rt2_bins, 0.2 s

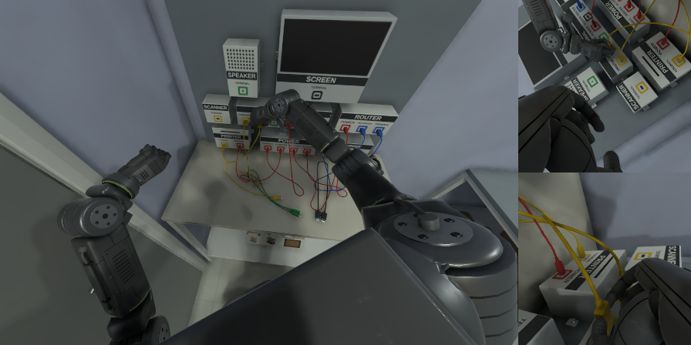R 670 -289 1061, 49 -30 -82, 43 90 -7, 6, tips 15 26 90, 15 51 92, 5 38 52, -8 36 47, -19 35 42. L 539 98 1179, 98 5 -18, -5 100 0, 14, tips 14 -21 90, 14 -58 91, 5 -37 62, -8 -34 55, -18 -33 50. Base. Head -25 52. Camera 122 -32 1516, 56 -26 -79, -42 -91 0

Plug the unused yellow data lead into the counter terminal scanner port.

0 127 126 128 128 128 128 255 129 132 126 129 125 125 128 128 128 128 128 128 128 128 128 128 128 128 128 128 128 210 128 128 128 128 128 128 128 128 128 128 128 128 128 128 128 128 128 128 128 128
